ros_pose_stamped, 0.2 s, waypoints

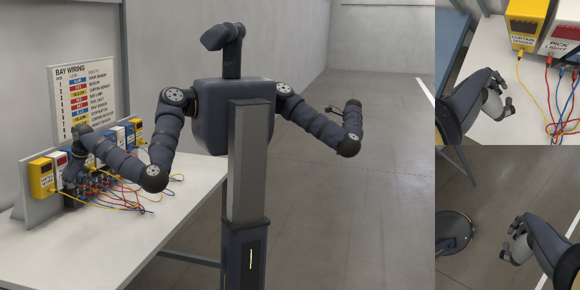R 61 -544 209, -36 41 -84, 70 -47 -53, 11, tips 17 29 106, 18 65 108, 7 43 74, -10 41 66, -22 39 59. L 121 558 189, 26 -43 -87, 1 -90 44, 11, tips 17 -29 107, 17 -65 107, 6 -44 74, -10 -41 66, -21 -40 59. Base. Camera -1438 679 803, 88 -37 -29, -38 -92 2
right_pose: {position: {x: 0.0610, y: -0.5437, z: 0.2089}, orientation: {x: -0.855, y: -0.433, z: 0.070, w: 0.275}}
right_gripper: {position: 0.0106}
right_thumb: {thumb_x: 0.0175, thumb_y: 0.0287, thumb_z: 0.1064}
right_index: {index_x: 0.0175, index_y: 0.0652, index_z: 0.1080}
right_middle: {middle_x: 0.0067, middle_y: 0.0432, middle_z: 0.0739}
right_ring: {ring_x: -0.0098, ring_y: 0.0405, ring_z: 0.0657}
right_little: {little_x: -0.0217, little_y: 0.0395, little_z: 0.0592}
left_pose: {position: {x: 0.1207, y: 0.5579, z: 0.1890}, orientation: {x: 0.966, y: 0.035, z: 0.124, w: 0.225}}
left_gripper: {position: 0.0108}
left_thumb: {thumb_x: 0.0171, thumb_y: -0.0286, thumb_z: 0.1065}
left_index: {index_x: 0.0175, index_y: -0.0653, index_z: 0.1074}
left_middle: {middle_x: 0.0060, middle_y: -0.0435, middle_z: 0.0741}
left_ring: {ring_x: -0.0099, ring_y: -0.0407, ring_z: 0.0655}
left_little: {little_x: -0.0212, little_y: -0.0397, little_z: 0.0590}
base: {forward: 0.0000, left: 0.0000, turn_left: 0.000}

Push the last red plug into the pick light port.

right_pose: {position: {x: 0.0606, y: -0.5436, z: 0.2087}, orientation: {x: -0.858, y: -0.427, z: 0.067, w: 0.277}}
right_gripper: {position: 0.0109}
right_thumb: {thumb_x: 0.0175, thumb_y: 0.0284, thumb_z: 0.1061}
right_index: {index_x: 0.0177, index_y: 0.0660, index_z: 0.1079}
right_middle: {middle_x: 0.0066, middle_y: 0.0436, middle_z: 0.0729}
right_ring: {ring_x: -0.0099, ring_y: 0.0406, ring_z: 0.0650}
right_little: {little_x: -0.0215, little_y: 0.0391, little_z: 0.0588}
left_pose: {position: {x: 0.0811, y: 0.5527, z: 0.1942}, orientation: {x: 0.964, y: -0.084, z: 0.081, w: 0.238}}
left_gripper: {position: 0.0109}
left_thumb: {thumb_x: 0.0172, thumb_y: -0.0286, thumb_z: 0.1066}
left_index: {index_x: 0.0177, index_y: -0.0644, index_z: 0.1073}
left_middle: {middle_x: 0.0067, middle_y: -0.0439, middle_z: 0.0734}
left_ring: {ring_x: -0.0099, ring_y: -0.0406, ring_z: 0.0651}
left_little: {little_x: -0.0214, little_y: -0.0387, little_z: 0.0597}
